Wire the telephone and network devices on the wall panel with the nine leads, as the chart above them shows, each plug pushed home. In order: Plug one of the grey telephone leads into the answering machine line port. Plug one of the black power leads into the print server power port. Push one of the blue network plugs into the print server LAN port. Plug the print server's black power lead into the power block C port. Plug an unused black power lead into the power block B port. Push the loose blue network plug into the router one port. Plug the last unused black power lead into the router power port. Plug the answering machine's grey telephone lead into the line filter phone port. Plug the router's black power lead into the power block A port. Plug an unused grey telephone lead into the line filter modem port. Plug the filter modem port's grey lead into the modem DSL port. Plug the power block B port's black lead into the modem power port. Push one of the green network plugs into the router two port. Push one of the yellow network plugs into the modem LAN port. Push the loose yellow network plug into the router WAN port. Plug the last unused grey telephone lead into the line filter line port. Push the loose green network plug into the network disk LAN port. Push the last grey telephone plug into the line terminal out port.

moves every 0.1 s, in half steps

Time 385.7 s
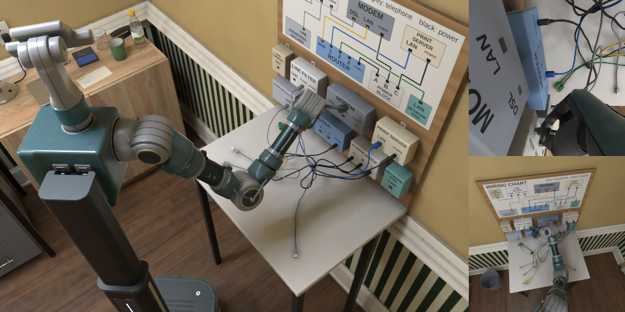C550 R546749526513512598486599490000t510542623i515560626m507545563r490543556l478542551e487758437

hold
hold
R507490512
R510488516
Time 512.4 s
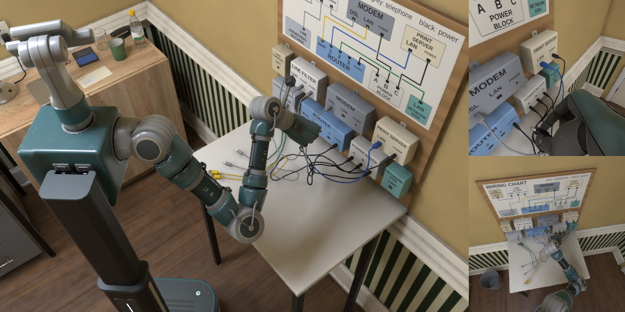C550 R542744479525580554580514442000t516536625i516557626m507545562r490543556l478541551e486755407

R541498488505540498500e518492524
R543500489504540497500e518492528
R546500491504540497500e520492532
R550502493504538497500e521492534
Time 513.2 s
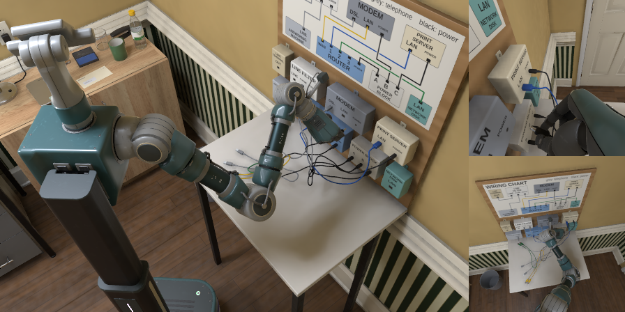C550 R563746478552576539544516412000t516536625i516557626m507545562r490543556l478541551e494751421

R533508524501508498500t500511497i502487496
R525504518t500512496i502486495
R517500510t500512497i502488496
R509500504500500500500
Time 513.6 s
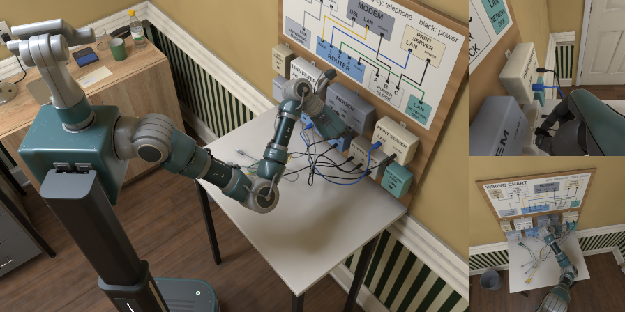C550 R569748483553576537541515410000t516536625i516556626m507545562r490543556l478541551e497749426

hold
hold
R496498498
hold
hold
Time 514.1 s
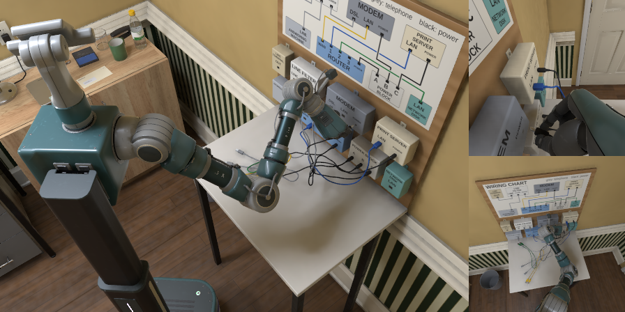C550 R570748483553576537540515410000t516536625i517557626m507545562r490543556l478541551e497749426

hold
R497498496
hold
hold
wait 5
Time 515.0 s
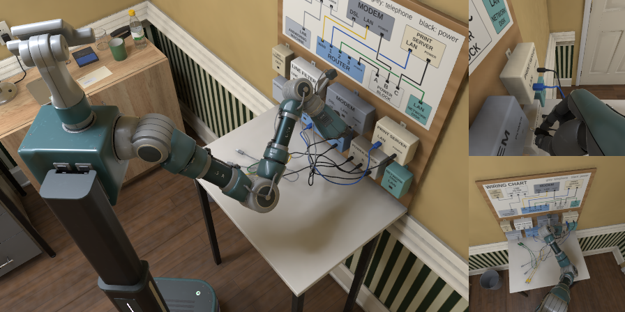C550 R570748483553576537540515410000t516536625i517557626m507545562r490543556l478541551e497749426

hold
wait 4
R499496497497494505500
R503496499492486512500
R505496498489482515500
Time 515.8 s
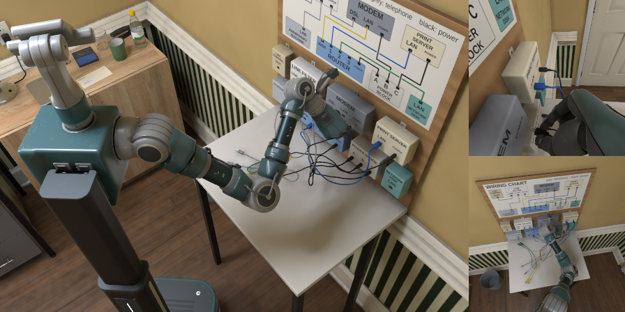C550 R570748483549579537544515411000t516536625i517557626m507545562r490543556l478541551e498748426

R505498498489482515500
R503498499490482517500
R503496499490484517500
R504494500489484515500t501513496i501487495
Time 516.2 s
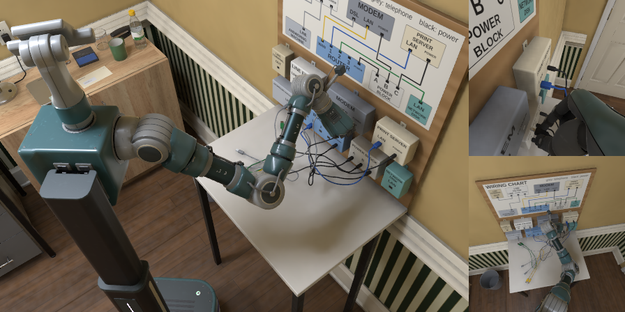C550 R571748483536586536552514416000t516536625i517557626m507545562r490543556l478541551e501744426

R504498500490484513500t501512496i501488496
R506498501494488508500e514480498
R505498503
hold
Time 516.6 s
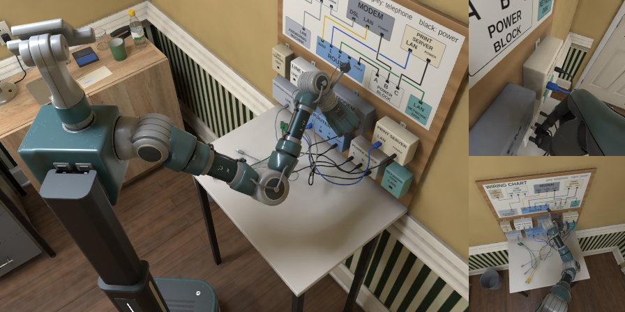C550 R572748484525591534559513420000t517536625i516557626m507545562r490543556l478541551e504740426

hold
hold
hold
R499498497
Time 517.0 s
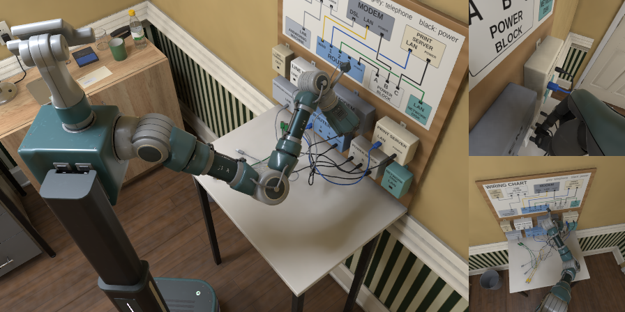C550 R573748484526591534559513420000t517536625i516557626m507545562r490543556l478541551e504740427

hold
hold
hold
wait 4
Rt499511496i502487495
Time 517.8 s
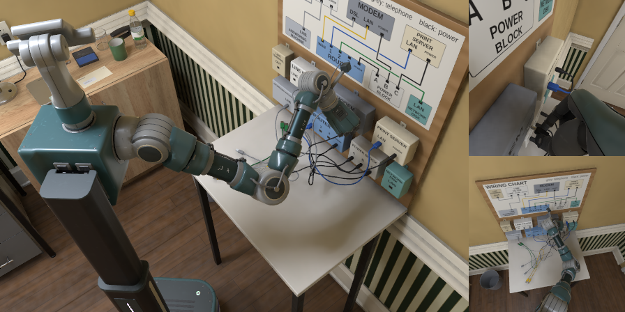C550 R573748484526590534559513420000t517536625i516557626m507545562r490543556l478541551e504740427

hold
hold
hold
hold
hold
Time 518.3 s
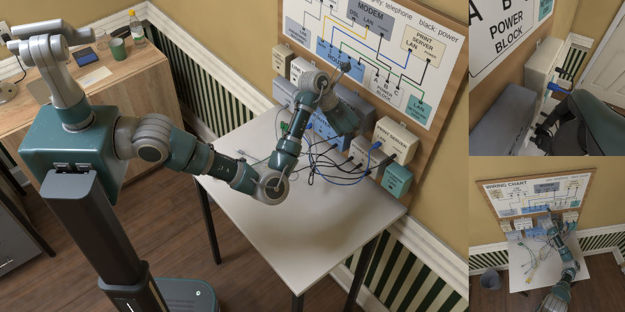C550 R573748484526591534559513420000t516535625i516556626m507545562r490543556l478541551e504740427

hold
R496498498
R497500501
R496502503
R498502504
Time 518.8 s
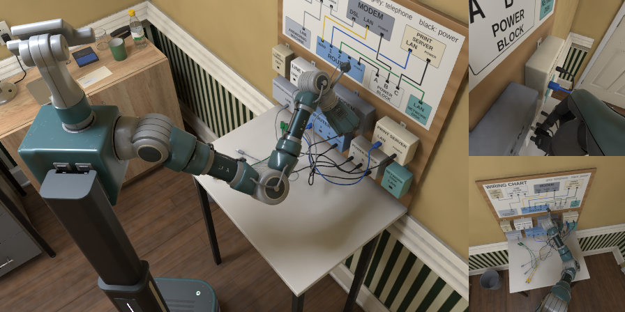C550 R573749485526591534559513420000t516535625i516556626m507545562r490543556l478541551e504740427

R501500503
R504498502
R504498502
hold
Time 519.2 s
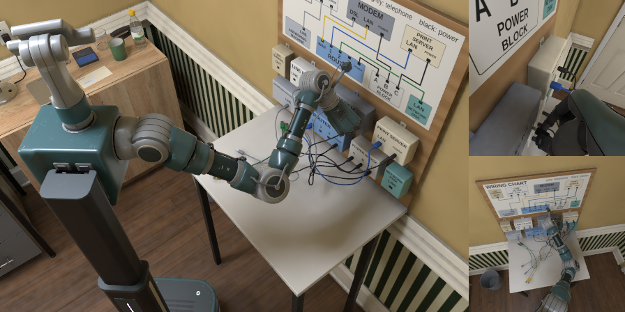C550 R574749485526591534559513420000t516536625i516557626m507545562r490543556l478541551e504740428

R498496499500500500500t500513496i503487495
R498496499t500515495i503484494
Rt500517494i503482493
Rt501519494i503480492
